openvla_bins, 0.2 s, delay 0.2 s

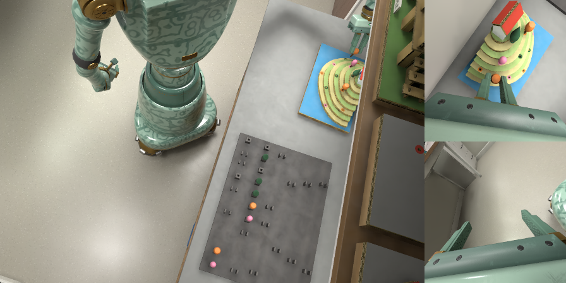R -513 -381 1596, -17 -61 77, 81 36 47, 110. L 535 -342 1245, -10 74 67, -99 -1 -15, 20. Base. Camera 1945, 11 -34 -93

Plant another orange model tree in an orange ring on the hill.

128 128 128 128 128 128 255 134 131 128 127 128 124 42 128 128 128
